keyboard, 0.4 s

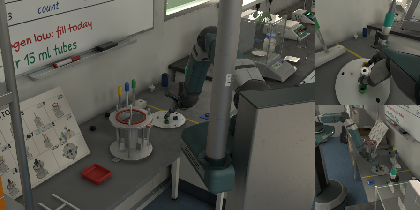R 72 920 1738, -54 82 21, 35 -1 94, 24, tips 15 20 124, 15 74 125, 6 43 74. Base. Camera 956, 1 45 89, 100 -2 0

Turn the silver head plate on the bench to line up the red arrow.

> a2 w1 k3 q18 l18 x1
